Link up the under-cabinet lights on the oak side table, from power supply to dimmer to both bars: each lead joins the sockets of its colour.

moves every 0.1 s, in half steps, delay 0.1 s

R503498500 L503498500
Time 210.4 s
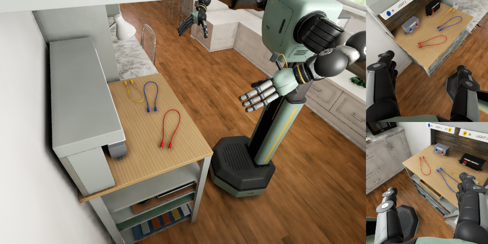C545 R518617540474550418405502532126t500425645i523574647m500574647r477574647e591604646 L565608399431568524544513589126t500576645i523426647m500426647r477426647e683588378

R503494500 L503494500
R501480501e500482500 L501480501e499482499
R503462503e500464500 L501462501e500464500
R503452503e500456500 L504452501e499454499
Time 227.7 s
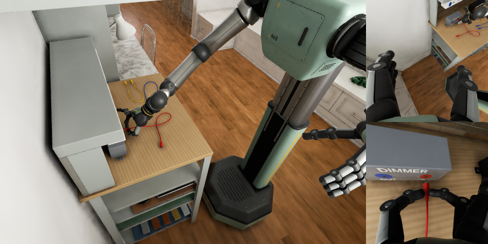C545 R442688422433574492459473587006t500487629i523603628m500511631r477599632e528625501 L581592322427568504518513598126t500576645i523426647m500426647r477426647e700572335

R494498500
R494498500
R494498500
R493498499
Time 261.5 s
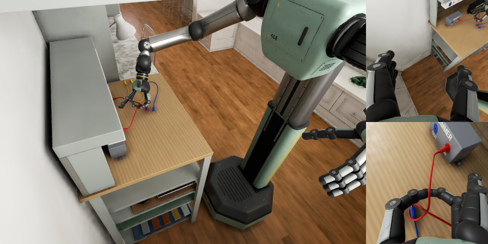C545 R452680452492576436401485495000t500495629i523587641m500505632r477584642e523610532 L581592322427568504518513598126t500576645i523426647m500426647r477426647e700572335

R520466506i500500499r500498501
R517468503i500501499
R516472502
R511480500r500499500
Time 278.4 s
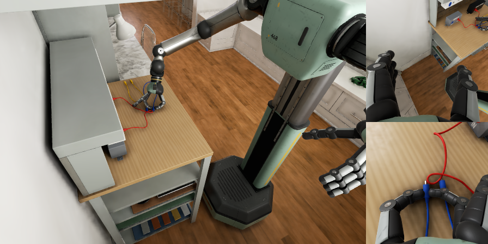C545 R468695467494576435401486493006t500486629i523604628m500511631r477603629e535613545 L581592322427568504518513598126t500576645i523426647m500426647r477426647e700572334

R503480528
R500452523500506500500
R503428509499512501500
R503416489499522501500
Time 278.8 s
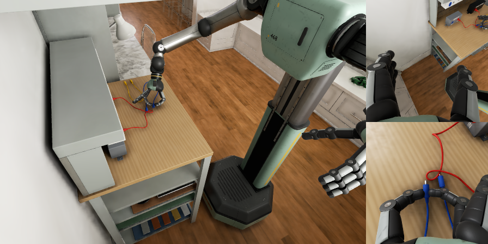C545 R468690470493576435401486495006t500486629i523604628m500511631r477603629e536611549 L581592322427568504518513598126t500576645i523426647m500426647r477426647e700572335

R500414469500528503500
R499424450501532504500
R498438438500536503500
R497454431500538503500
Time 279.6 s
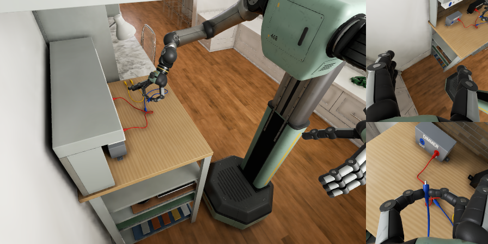C545 R466665448459575448411481542006t500486629i523604628m500511631r477603629e540616547 L581592322427568504518513598126t500576645i523426647m500426647r477426647e700572334

R497512422503540506500e494548416
R497524425504540504500e491538416
R495530426503540503500e484524418
R492540426503538503500e470508415
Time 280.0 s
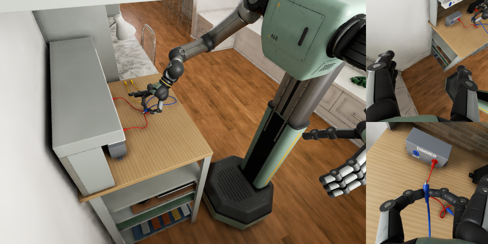C545 R465667431444575465429477566006t500486629i523604628m500511631r477603629e538626529 L581592322427568504518513598126t500576645i523426647m500426647r477426647e700572334

R489546429504536501500e457494410
R481554432504534501500e456488401
R471556439503530503500
R468550450503520503500
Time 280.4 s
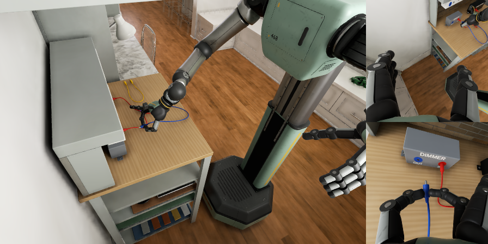C545 R462677415436575484450475583006t500486629i523604628m500510631r477603629e531627509 L582592322427568504518513598126t500576645i523426647m500426647r477426647e700572335

R468540464501510501500
R473530478501504501500
R480520491
R489510497
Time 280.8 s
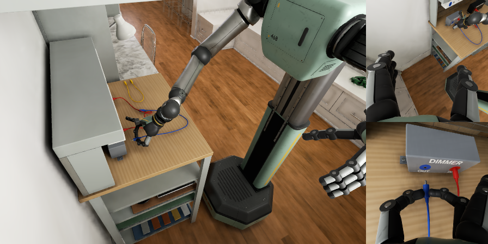C545 R455687406433574492459472587006t500486629i523604628m500510631r477603629e528625492 L581592321427568504518513598126t500576645i523426647m500426647r477426647e700572335

R496502499497500500500
hold
R501500504
hold
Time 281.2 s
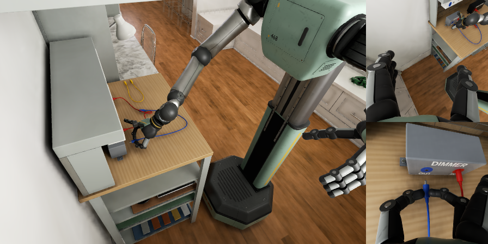C545 R454689405433574492459473587006t500486629i523604628m500510631r477603629e528624490 L582592322427568504518513598126t500576645i523426647m500426647r477426647e700572335

hold
R496498501
R492496500
R490494498500502500500
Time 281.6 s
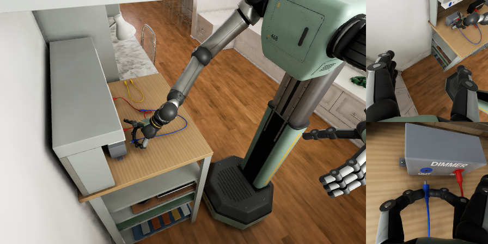C545 R453689405433574492459473587006t500486629i523604628m500510631r477603629e528624490 L582592322427568504518513598126t500576645i523426647m500426647r477426647e700572335

R492494500
R492496500
R493496501
R492496500
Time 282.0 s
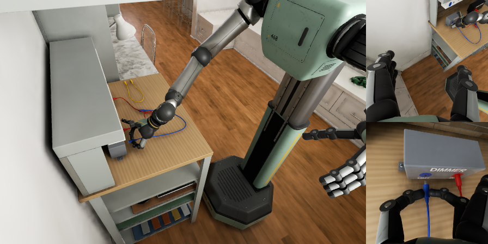C545 R451688404433574493460473588006t500486629i523604628m500510631r477603629e527624488 L581592321427568504518513598126t500576645i523426647m500426647r477426647e700572335

R490498498
R492498497
R493498499
R494498500
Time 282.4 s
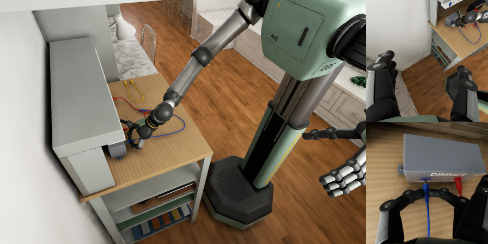C545 R449688403433574492460473588006t500486629i523604628m500510631r477603629e527623486 L581592322427568504518513598126t500576645i523426647m500426647r477426647e700572335

R494498500
R493498499
R493498499
R493498499
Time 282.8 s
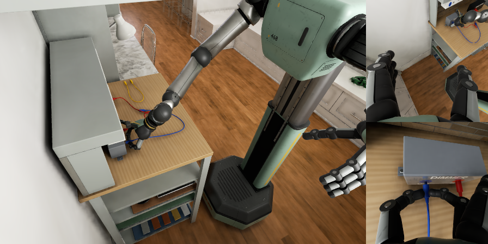C545 R447688403433574493460473588006t500486629i523604628m500511631r477603629e527622485 L582592322427568504518513598126t500576645i523426647m500426647r477426647e700572335

R492498497
hold
hold
R497498500t500515490m500477484
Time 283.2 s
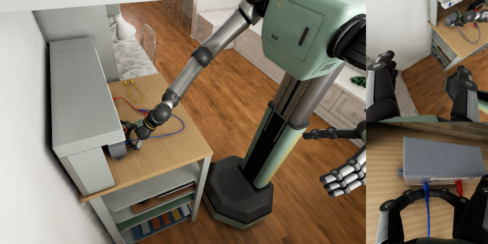C545 R447688403433574493460473588006t500486629i523604628m500511631r477603629e527622484 L582592322427568504518513598126t500576645i523426647m500426647r477426647e700572334

R499498501t500505497m500491496
R501498504t500499500m500499500
R504498504m500501500
R511500506500502500500t500499500
R518502510500504500500t500498500m500502500
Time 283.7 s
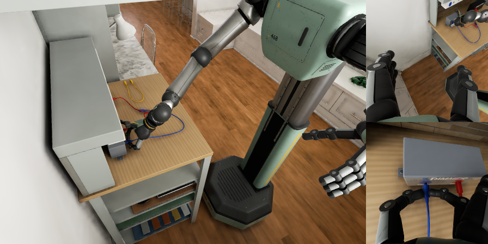C545 R447688403433574492460473588007t500486629i523604628m500511631r477603629e527622485 L581592321427568504518513598126t500576645i523426647m500426647r477426647e700572335

R520502514500506500500t500496500m500503500
R515502513500506500500t500494500m500506500
R510504510500506500500t500496500i500499501
R506504509
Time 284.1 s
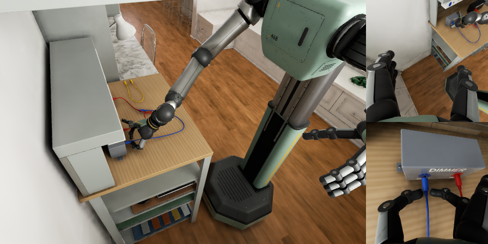C545 R451689405433574495463473589014t500483629i523604628m500514631r477603629e528624487 L582592322427568504518513598126t500576645i523426647m500426647r477426647e700572335

hold
hold
Rm500500499
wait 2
Rt500501500
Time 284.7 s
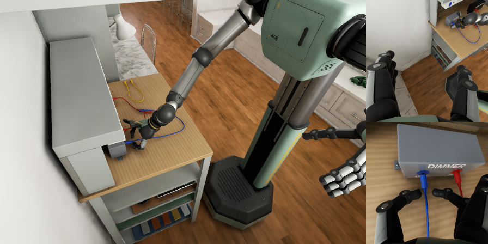C545 R451689405433574496465473590019t500480629i523603629m500517630r477603629e528624487 L582592322427568504518513598126t500576645i523426647m500426647r477426647e700572335

Rt500502500m500498500
Rt500505500m500495500
R501498501t500505500
Rm500495500
Rt500504500m500495500
Rm500495500
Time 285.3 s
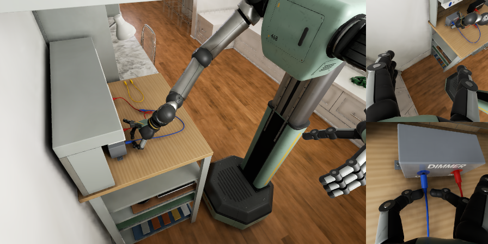C545 R451689405433574496465473590010t500485629i523603629m500513630r477603629e528624487 L581592322427568504518513598126t500576645i523426647m500426647r477426647e700572335

Rt500504500m500495500
Rt500504499m500495500
Rt500505499m500496500
Rt500504497i500499501m500494496r500499501
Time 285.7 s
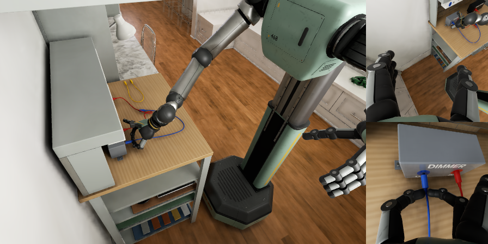C545 R451689405433574496465473590002t500488630i523603629m500508631r477603629e528624487 L582592322427568504518513598126t500576645i523426647m500426647r477426647e700572335

Rt500512492i500497503m500482488r500497503
Rt500518486i500494505m500473477r500494505
Rt500520485i500492506m500471475r500492506
Ri500494505r500494505
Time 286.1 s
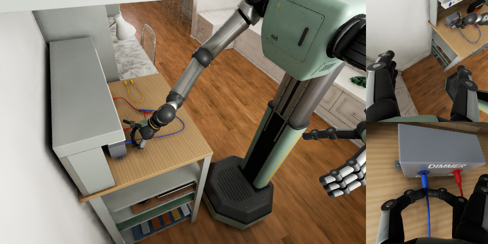C545 R451689405433574496465473589001t500488630i523600632m500507631r477600632e528624487 L582592321427568504518513598126t500576645i523426647m500426647r477426647e700572335

Rt500520484i500494505r500494505
Ri500493505m500471474r500493505
Ri500494504r500494504
R497498503e494494494
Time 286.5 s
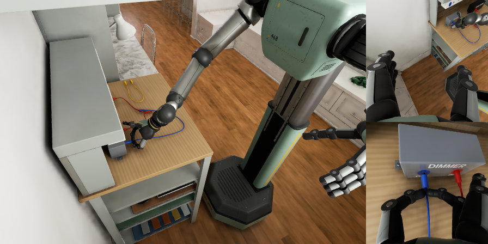C545 R451689405433574496464473589001t500488630i523592638m500507631r477592638e528624487 L582592321427568504518513598126t500576645i523426647m500426647r477426647e700572335

R496498501i500496502r500496502e493492493
R492498500
R490496498i500496502r500496502
R486494497i500495502r500495503
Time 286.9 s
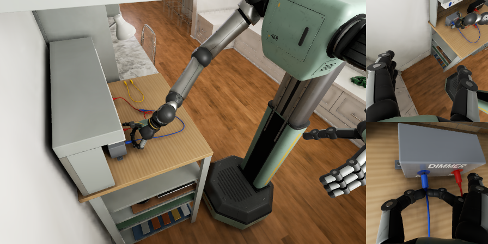C545 R451690405433574496464473589001t500488630i523586641m500507631r477586641e528623486 L582592322427568504518513598126t500576645i523426647m500426647r477426647e700572335

R482494496
R480494494i500495502r500496502
R476494493i500496502r500498501
R475494491
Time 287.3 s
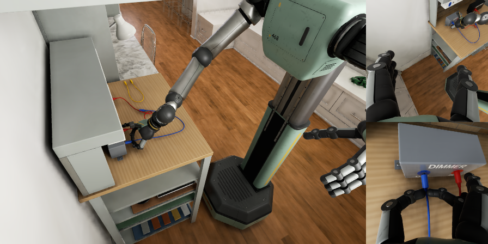C545 R451690405433574496464472589001t500488630i523581644m500507631r477583643e528623485 L582592322427568504518513598126t500576645i523426647m500426647r477426647e700572334

R476494493r500498501
R479494496
hold
hold
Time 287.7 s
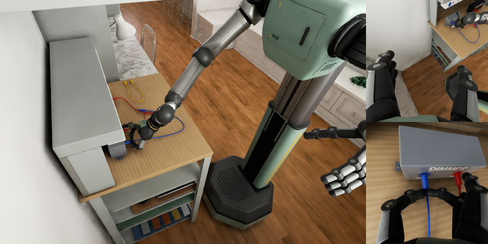C545 R450690405433574496464472589001t500488630i523578645m500508631r477582643e528623484 L582592322427568504518513598126t500576645i523426647m500426647r477426647e700572334

R477492497
hold
R477492497
hold
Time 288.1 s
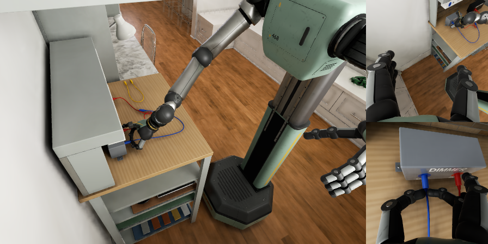C545 R450689404433574496464472589001t500488629i523578645m500508631r477582643e527623484 L582592322427568504518513598126t500576645i523426647m500426647r477426647e700572334

hold
R476494498
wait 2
R482494498
R489494500
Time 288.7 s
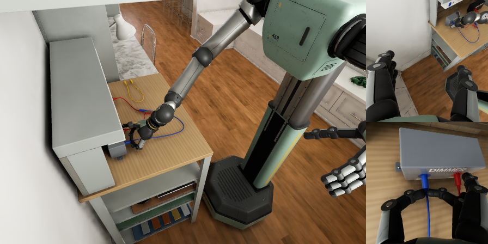C545 R450689404433574496464472589001t500488629i523578645m500507631r477582643e527623484 L582592322427568504518513598126t500576645i523426647m500426647r477426647e700572334

R493496501
R499496501499502501500
R503496503
R503496503
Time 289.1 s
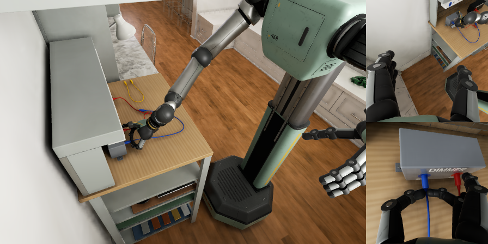C545 R450689404433574496464473589001t500488630i523578645m500507631r477582644e527623485 L581592321427568504518513598126t500576645i523426647m500426647r477426647e700572334

R503496503
hold
hold
hold
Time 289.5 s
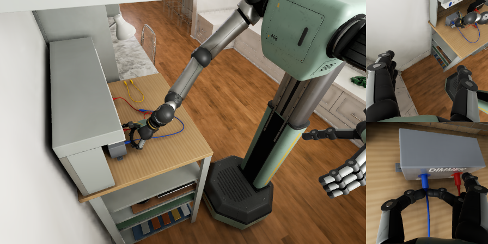C545 R450689404433574496465473589001t500488630i523578645m500507632r477582644e527623486 L581592321427568504518513598126t500576645i523426647m500426647r477426647e700572335

Rm500471474
Rt500514489i500506497m500479482r500504498
Rt500501496i500514492m500497494r500512492
Rt500491499i500522486m500511499r500517489
Rt500490499i500518488m500514499r500516488
Rt500490501i500512491m500515502r500511491
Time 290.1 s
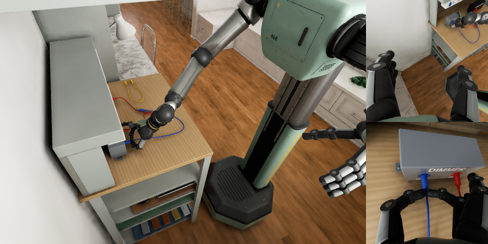C545 R450689404433574496465473590003t500487628i523590638m500508629r477592638e527623486 L581592321427568504518513598126t500576645i523426647m500426647r477426647e700572335

Rt500495501m500507501r500504496
Rt500498500
hold
Rm500499500
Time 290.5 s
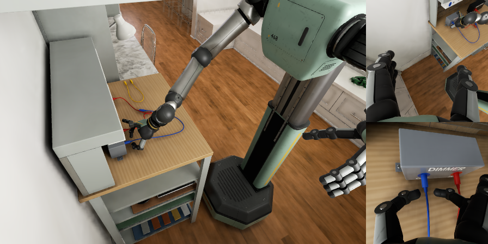C545 R450689405433574496465473590024t500478629i523602630m500521631r477599633e528623486 L582592322427568504518513598126t500576645i523426647m500426647r477426647e700572335

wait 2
R500498503
hold
R503496503
R513482502
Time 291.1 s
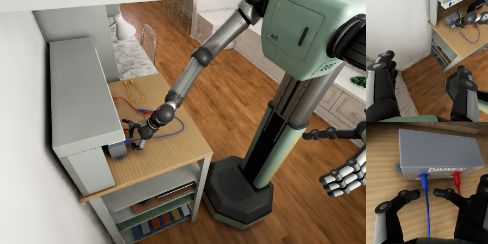C545 R450689405433574496465473590024t500478629i523602629m500520631r477598633e528623486 L582592322427568504518513598126t500576645i523426647m500426647r477426647e700572335

R524466505
R538452508500502500500
R551444515499506499500
R553442532496510499500
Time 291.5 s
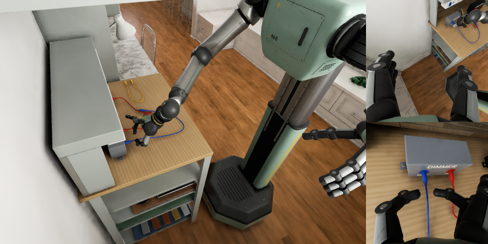C545 R457681405433574497466473590024t500478629i523602629m500520631r477598633e528624490 L581592322427568504518513598126t500576645i523426647m500426647r477426647e700572335

R549448553496512499500
R529466575496514499500
R506480592494518500500
R490492599494520500500
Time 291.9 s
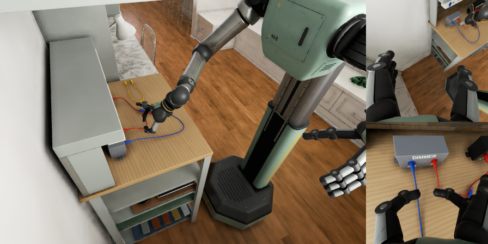C545 R465671418433575500474477594024t500478629i523602629m500520631r477598633e529626502 L582592321427568504518513598126t500576645i523426647m500426647r477426647e700572335

R483500597496518499500
R481502597494518500500
R481502595494518500500
R478506597494518500500
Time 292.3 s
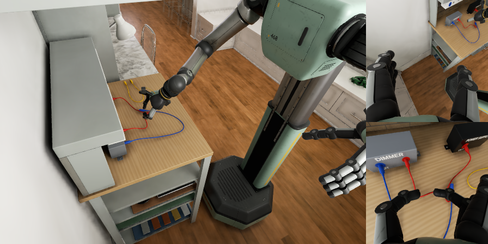C545 R461671439434575506488481597024t500478629i523602629m500520631r477598633e534627516 L581592322427568504518513598126t500576645i523426647m500426647r477426647e700572335

R479512596494518500500e529504550
R479528590494516500500e525500546
R481544580496514501500e525502537
R487554558497510500500e518502521
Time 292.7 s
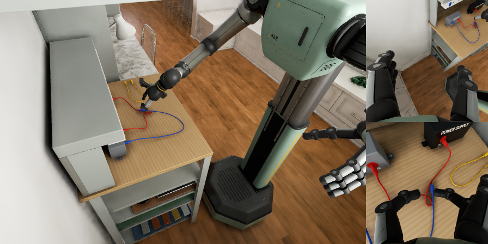C545 R456676459436576511500485599024t500478629i523602629m500520631r477598633e540629528 L582592322427568504518513598126t500576645i523426647m500426647r477426647e700572335

R493556535497506500500
R497546517
R503532506
R501514501
